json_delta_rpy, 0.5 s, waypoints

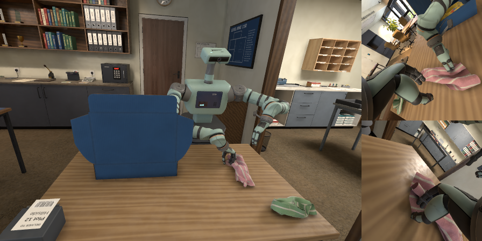R 503 30 13, 0 2 -100, -12 99 2, 20, tips 13 20 105, 17 52 106, 4 52 105. L 525 159 152, 0 0 -100, -65 76 0, 33, tips 12 -16 105, 18 -61 105, 3 -62 105. Base. Camera 1302 -373 566, -93 14 -35, 13 99 5

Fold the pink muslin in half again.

{"right": {"position": {"x": 0.0, "y": 0.0, "z": -6.0}, "rotation": {"roll": 0.3, "pitch": 0.1, "yaw": 0.0}, "grip": 0.00, "thumb": {"thumb_x": 1.3, "thumb_y": 17.2, "thumb_z": -4.0}, "index": {"index_x": 0.2, "index_y": -10.4, "index_z": -3.1}, "middle": {"middle_x": 0.0, "middle_y": -5.8, "middle_z": -1.7}}, "left": {"position": {"x": 0.5, "y": 0.0, "z": -0.2}, "grip": 0.42, "thumb": {"thumb_x": 0.1, "thumb_y": 0.1, "thumb_z": -0.3}, "index": {"index_x": 0.0, "index_y": -0.4, "index_z": 0.3}, "middle": {"middle_x": 0.1, "middle_y": 0.2, "middle_z": -0.7}}, "base": {"forward": 0.0, "left": 0.9, "turn_left": 0.0}}
